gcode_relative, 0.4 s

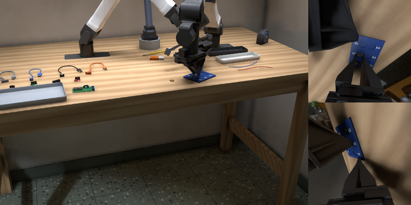R 371 122 16, 63 34 -70, -66 -25 -71, 0. L 414 94 19, -4 2 -100, 85 52 -2, 17. Camera 1616 -352 499, -88 20 -43, 23 97 0

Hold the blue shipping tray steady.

T2 G91 G1 X1.1 Y-1.3 Z0.0 A-0.1 B-0.1 C0.0 S12.5
